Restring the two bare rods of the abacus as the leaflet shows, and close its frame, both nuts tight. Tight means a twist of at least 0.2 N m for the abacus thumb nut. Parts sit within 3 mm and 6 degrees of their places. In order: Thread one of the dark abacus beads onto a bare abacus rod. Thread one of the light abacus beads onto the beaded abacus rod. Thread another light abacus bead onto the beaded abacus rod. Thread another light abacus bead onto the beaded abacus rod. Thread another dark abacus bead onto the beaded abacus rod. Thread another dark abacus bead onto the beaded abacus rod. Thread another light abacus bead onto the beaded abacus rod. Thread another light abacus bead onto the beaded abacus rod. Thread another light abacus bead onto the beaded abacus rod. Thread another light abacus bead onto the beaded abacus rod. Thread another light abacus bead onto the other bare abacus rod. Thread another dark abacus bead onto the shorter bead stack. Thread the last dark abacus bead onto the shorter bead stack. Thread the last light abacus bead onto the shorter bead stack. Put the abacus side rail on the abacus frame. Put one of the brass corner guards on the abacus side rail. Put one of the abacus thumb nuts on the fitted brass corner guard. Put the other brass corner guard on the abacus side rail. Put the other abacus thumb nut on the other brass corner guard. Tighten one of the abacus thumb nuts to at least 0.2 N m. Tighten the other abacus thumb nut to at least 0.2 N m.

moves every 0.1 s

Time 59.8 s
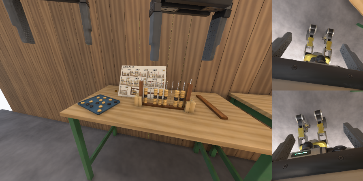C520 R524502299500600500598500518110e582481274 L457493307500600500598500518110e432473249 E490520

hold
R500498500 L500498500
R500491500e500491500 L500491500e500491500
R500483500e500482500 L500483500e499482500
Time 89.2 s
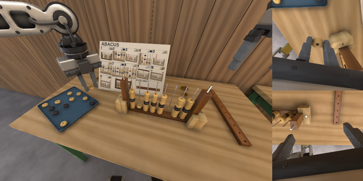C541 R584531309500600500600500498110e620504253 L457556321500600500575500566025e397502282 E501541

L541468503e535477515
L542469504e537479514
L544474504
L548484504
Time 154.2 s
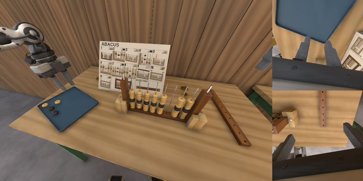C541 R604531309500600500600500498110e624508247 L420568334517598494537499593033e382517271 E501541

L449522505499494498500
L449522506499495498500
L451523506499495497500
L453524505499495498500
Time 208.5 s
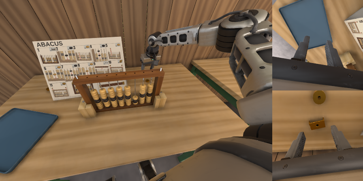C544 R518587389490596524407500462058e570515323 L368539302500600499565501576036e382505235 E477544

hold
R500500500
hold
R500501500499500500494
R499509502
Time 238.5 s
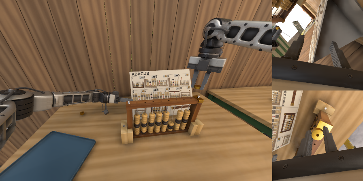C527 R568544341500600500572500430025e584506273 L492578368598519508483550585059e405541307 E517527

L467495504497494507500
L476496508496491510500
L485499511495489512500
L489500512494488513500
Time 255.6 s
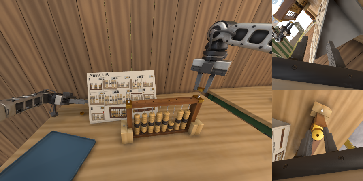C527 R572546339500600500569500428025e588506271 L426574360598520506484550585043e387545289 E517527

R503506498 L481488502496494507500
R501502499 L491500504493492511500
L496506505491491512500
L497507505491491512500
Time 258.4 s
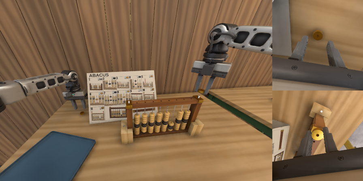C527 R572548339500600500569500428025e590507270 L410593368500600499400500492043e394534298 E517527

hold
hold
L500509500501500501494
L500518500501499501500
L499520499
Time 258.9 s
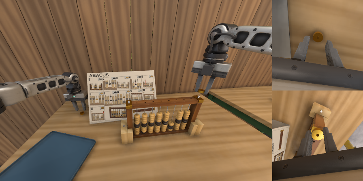C527 R572548339500600500569500428025e590507270 L410597368500600500400500491037e394535298 E517527

L500517499
L500514500
L500513500
L500508500
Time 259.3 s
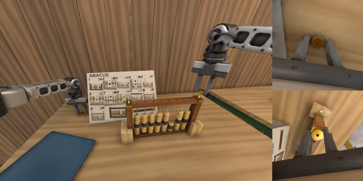C527 R572548339500600500569500428025e590507270 L410603368500600500400500491037e395537298 E517527

hold
hold
L500500500500500500463
hold
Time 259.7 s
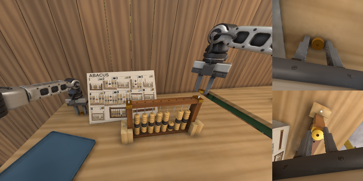C527 R572548339500600500569500428025e590507270 L410604367500600500400500491036e395537298 E517527

hold
hold
L500497500
L500486499
L500472496
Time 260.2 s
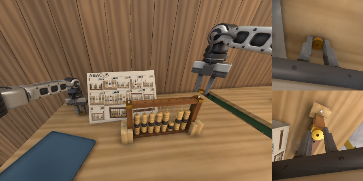C527 R572548339500600500569500428025e590507270 L410602367500600500400500491024e394536298 E517527

L500461489
L501455482
L505454477500499500500
L511456476500497500500
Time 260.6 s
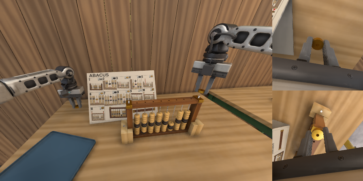C527 R572548339500600500569500428025e590507270 L411584361500600501400500490024e389533291 E517527

L523463477499494500500
L534470479499491500500e501490500
L542476480499489500500e505489505
L546479481499488499500e507489507
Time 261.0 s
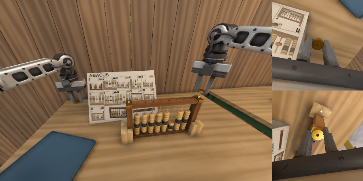C527 R572548339500600500569500428025e590507270 L424570351499600501402499478024e388529290 E517527

L547481482500488499500e510491511
L547482483500488500500e513489513
L546482483499488500500
L546482483499488500500
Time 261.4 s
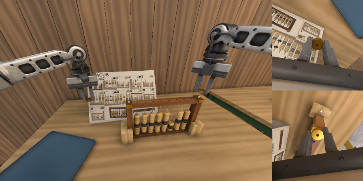C527 R572547339500600500569500428025e589507270 L444561344499600500408499461024e394524295 E517527

L546482483500488499500
L546481482500488499500
L546481482500487500500
L546481483500487500500
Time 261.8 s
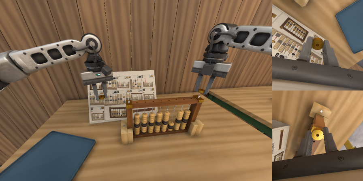C527 R572547339500600500569500428025e590507270 L464553336499600501417500445024e403518302 E517527

L546482483500488500500
L546483483500488499500e532479512
L547489483500488499500e533481510
L545496483500488500500e533485509
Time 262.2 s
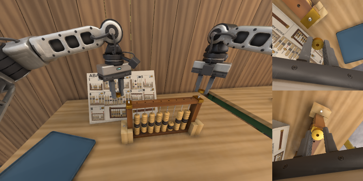C527 R572548339500600500569500428025e590507270 L484547329499600501428500431024e417509308 E517527

L536501487499490500500
L525502491500493499500
L512502495
L504501498500499500500
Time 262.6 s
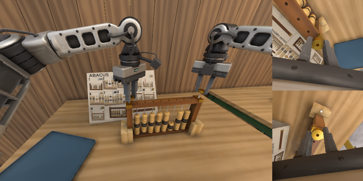C527 R572547339500600500569500428025e589507270 L495547324499600500436500423024e426506310 E517527

hold
hold
hold
L498500502
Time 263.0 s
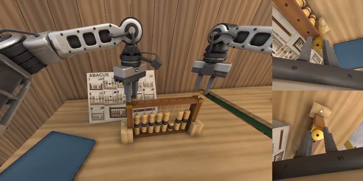C527 R572547339500600500569500428025e590507270 L496547324499600500436500423024e427506310 E517527

L496501503
L496502503
L496502503500500499500
L497502503
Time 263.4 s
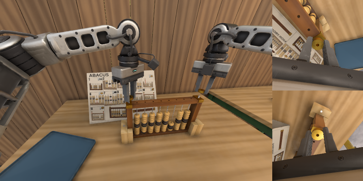C527 R572547339500600500569500428025e589507270 L494548326500600500436500423024e425507310 E517527

L496502503
L497502503
L498503502
L499504501
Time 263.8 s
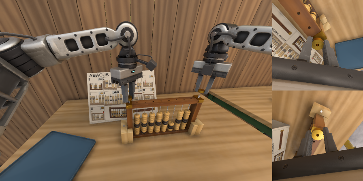C527 R572547339500600500569500428025e590507270 L493549327500600500436500423024e424508310 E517527

L499505500
L500505500
L500505500
L500505500
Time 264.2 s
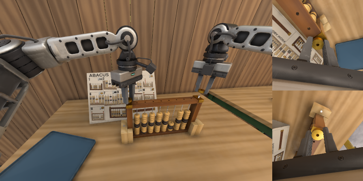C527 R572547339500600500569500428025e590507270 L493552327500600500436500423023e423509310 E517527

L500504500
L500503500
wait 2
R499501499
R498501498
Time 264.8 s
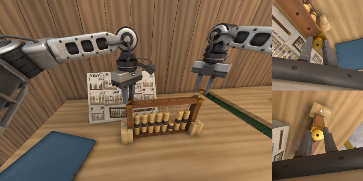C527 R572548339500600500569500428025e590507270 L493552327500600500436500423023e423509310 E517527

R497501497
R496501497
R496502497
R496503497
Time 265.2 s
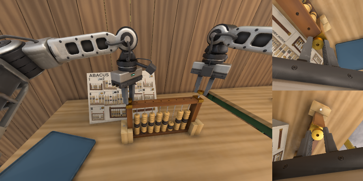C527 R571548337500600500569500427025e591507269 L493552327500600500436500423023e423509310 E517527

R497503497
R499504498
R500505500
R500506501
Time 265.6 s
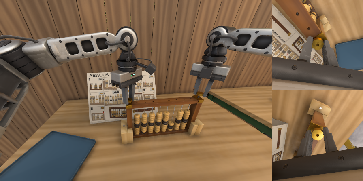C527 R570550336500600500569500428025e592507269 L493552327500600500436500423023e423509310 E517527

R500507500500500499500
R500506500
R500504500
hold
R500500500 L500500500
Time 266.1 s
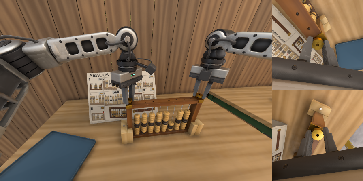C527 R570552337501600501569500427024e593508269 L493552327500600500436500423023e423509311 E517527

hold
hold
hold
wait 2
R500500500500512501500 L500500500500512500500
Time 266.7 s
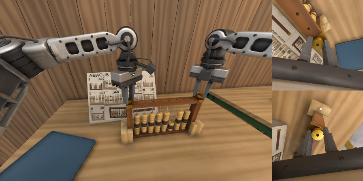C527 R570552336501600500568500426024e593508269 L493552327500600500435500424023e423509310 E517527

R500500500500525501500 L500500500500525500500
R500500500500539501500 L500500500500539500500
R500500500500550500500 L500500500500549500500
R500500500500555500500 L500500500500554500500
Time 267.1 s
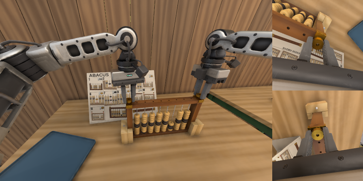C527 R570552336500600500511500401024e592507268 L493552327500600500403500476023e424512312 E517527

R500500500500556500500e497493498 L500500500500555500500
R500500500500556500500 L500500500500555500500
R500500500500556500500 L500500500500555500500e501505502
R500500500500556500500 L500500500500555500500e500499500
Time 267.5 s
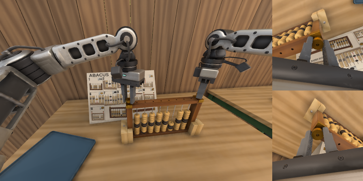C527 R570552336500600500442500418024e591504268 L493552327500600500411500546023e424515313 E517527

R500500500500556500500 L500500500500555500500e500496499
R500500500500556500500 L500500500500555500500
R500500500500556500500 L500500500500555500500e501502501
R500500500500556500500 L500500500500556500500e500497499
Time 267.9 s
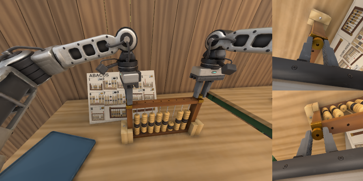C527 R570552336500600500400500498024e590502267 L493552327500600500483500599023e424515313 E517527

R500500500500556500500 L500500500500556500500
R500500500500556500500 L500500500500555500500
R500500500500557500500e493491498 L500500500500555500500e500498499
R500499500500557500500 L500500500500555500500
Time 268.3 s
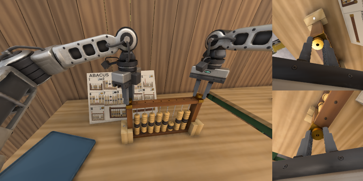C527 R570552336500600500432500573024e588499266 L493552327500600500561500580023e424515313 E517527

R500499500500556500500e497497500 L500500500500555500500e501501500
R500499501500556500500 L500500500500555500500e499498499
R500499500500556500500e500500500 L500500500500555500500e500496499
R500499500500556500500 L500500500500556500500
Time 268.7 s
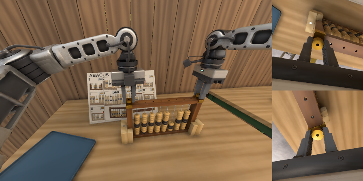C527 R570552336500600500508500600024e587498266 L493552327500600500599500510023e424515313 E517527

R500499500500554500500 L500500500500556500500e501502501
R500499500500545500500 L500500500500555500500e500497499
R500499500500532500500 L500500500500553500500
R500499500500517500500 L500499500500544500500
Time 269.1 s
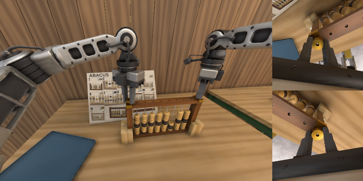C527 R570552336500600500562500579024e585496266 L493552327500600500577500436023e424515313 E517527

R500499500500506500515 L500500500500533500514e501502501
R500499499500501500510 L500500500500518500512
hold
R500501500 L500500500
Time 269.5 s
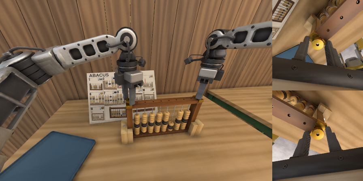C527 R570552336500600500564500577034e585496266 L493552327500600500561500420035e424516313 E517527

R500501500500499500500 L500500500500498500500
R500500500500493500500 L500499500500492500500
R500499500500483500500 L500499500500483500500
R500500500500467500500 L500500500500468500500
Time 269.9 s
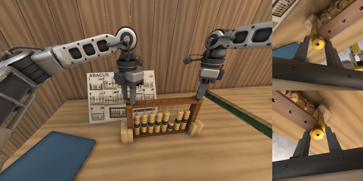C527 R570551336500600500549500587034e585496266 L493552327500600500574500433035e424515313 E517527

R500500500500454500500 L501500500500454500500
R500500500500448500500 L501500500500448500500e499490496
R500500500500447500500 L500500500500447500500
R500501500500447500500 L499500500500447500500
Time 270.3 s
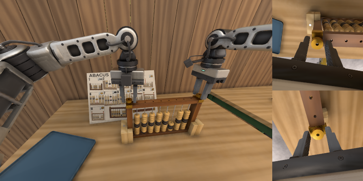C527 R570552336500600500474500597034e588499267 L493552327500600500600500503035e424512312 E517527

R500500500500447500500 L500500500500447500500
R500500500500447500500 L500500500500447500500
R500500500500447500500 L500500500500447500500e499489495
R500500500500447500500 L500500500500447500500
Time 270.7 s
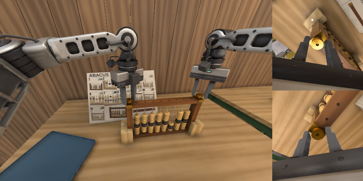C527 R570552336500600500413500550034e590502267 L493552327500600500568500573035e424509310 E517527

R500500500500447500500 L500499499500447500500
R500500500500447500500 L500500500500447500500
R500501500501447500500 L500500500500447500500
R500500500501447500500 L500500500500447500500e500490495
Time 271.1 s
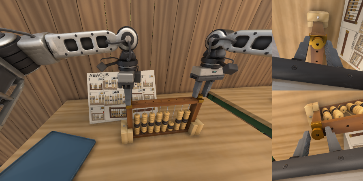C527 R570552336500600500404500474034e592505268 L493552327500600500496500600035e423506309 E517527

R500500500500447500500 L500500500500447500500
R500500500500447500500e501503501 L500500500500447500500
R500500500500447500500 L500500500500446500500
R500499500500446500500 L500500500501446500500e501488493
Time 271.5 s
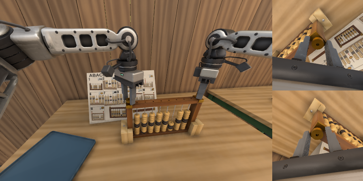C527 R570551336500600500451500413034e592507268 L493552327500600500425500567035e424502307 E517527

R500500500500446500500 L500500500500447500500
R500501500500447500500 L500500500500447500500
R500501500500447500500 L500499500500447500500
R500500500500447500500 L500499500500447500500e503487493
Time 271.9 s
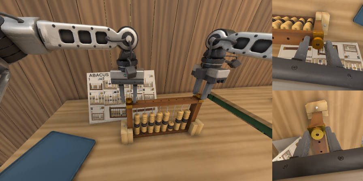C527 R570552336500600500528500404034e593510269 L493552327500600500400500494035e424497304 E517527

R500500500500447500500 L500500500500447500500
R500500500500447500500 L500500500500447500500
R500500500500447500500 L500500500500447500500
R500500500500447499500e499501501 L500500500500447500500e506486490
